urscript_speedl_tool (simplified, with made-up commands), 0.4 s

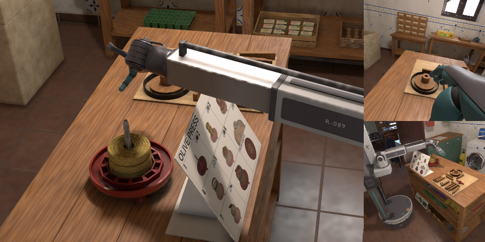R -191 914 1520, -40 87 28, 44 -8 89, 93, tips 15 -28 112, 22 121 108, 4 122 112, -13 123 108, -30 117 85. Base. Camera 1137, -3 58 81, 100 5 0

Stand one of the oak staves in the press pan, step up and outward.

speedl(in_tool([0.000, 0.001, 0.000, 0.00, 0.00, 0.00]), a=5)
rq_move(0)
set_thumb([0.000, 0.000, 0.000])
set_index([0.000, 0.000, 0.000])
set_middle([0.000, 0.000, 0.000])
set_ring([0.000, 0.000, 0.000])
set_little([0.000, 0.000, 0.000])
set_base([0.051, -0.293, 0.227])
